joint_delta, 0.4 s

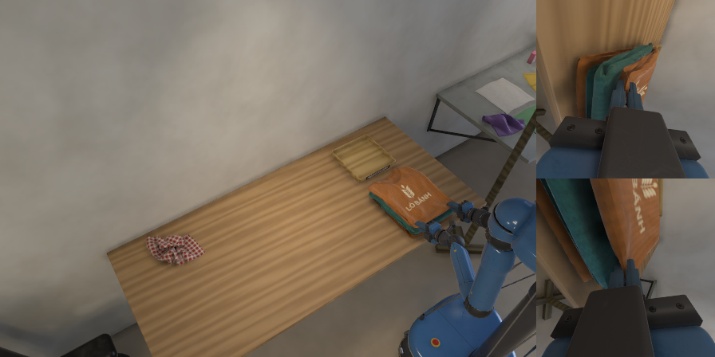R joints -28 -24 109 -47 -36 -35, 456 -120 895, 89 -1 -46, 46 0 89, 7. L joints -34 -22 108 -50 -40 149, 456 94 894, 89 -1 -46, 46 0 89, 7. Torso joints 742. Base. Camera -229 1313 2741, 56 -32 -77, -53 -85 -3

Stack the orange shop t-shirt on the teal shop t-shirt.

R498497500496500504498 L497497500500498503498 B500500500
